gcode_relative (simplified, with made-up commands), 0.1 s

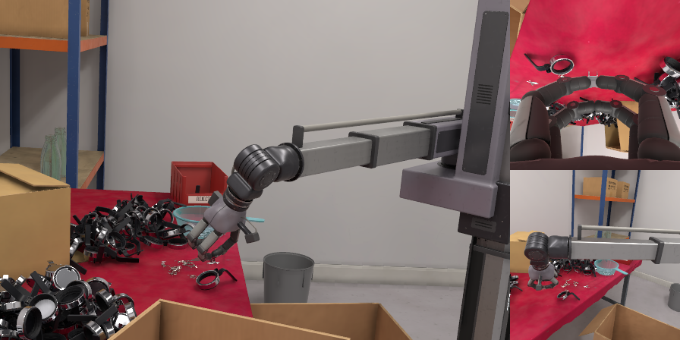R 193 1023 117, 51 2 -86, -4 100 0, 5, tips 18 -12 131, 18 9 131, -18 5 130, -18 -7 130. Camera -774 2070 606, 61 -76 -20, -77 -64 7

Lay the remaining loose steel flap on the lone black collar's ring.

G91 G1 X0.0 Y0.2 Z-1.2 A0.0 B0.0 C0.0 S0.0
